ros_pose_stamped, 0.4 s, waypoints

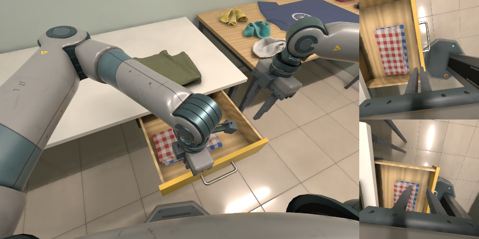R 450 -311 900, -4 12 -99, -96 -28 0, 50. L 299 -59 862, 5 1 -100, -96 -27 -5, 8. Base. Head -7 55. Camera 126 -11 1355, 57 -7 -82, -12 -99 0
right_pose: {position: {x: 0.4497, y: -0.3114, z: 0.9004}, orientation: {x: -0.797, y: 0.601, z: 0.051, w: 0.038}}
right_gripper: {position: 0.0496}
left_pose: {position: {x: 0.2990, y: -0.0586, z: 0.8621}, orientation: {x: -0.798, y: 0.602, z: -0.016, w: 0.018}}
left_gripper: {position: 0.0076}
base: {forward: 0.0000, left: 0.0000, turn_left: 0.000}
head: {pan: -0.121, tilt: 0.959}

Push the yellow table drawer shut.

right_pose: {position: {x: 0.4772, y: -0.3799, z: 0.9381}, orientation: {x: -0.798, y: 0.602, z: 0.029, w: 0.020}}
right_gripper: {position: 0.0571}
left_pose: {position: {x: 0.2496, y: -0.1343, z: 0.8469}, orientation: {x: -0.799, y: 0.602, z: -0.003, w: 0.009}}
left_gripper: {position: 0.0089}
base: {forward: -0.0001, left: 0.0000, turn_left: 0.000}
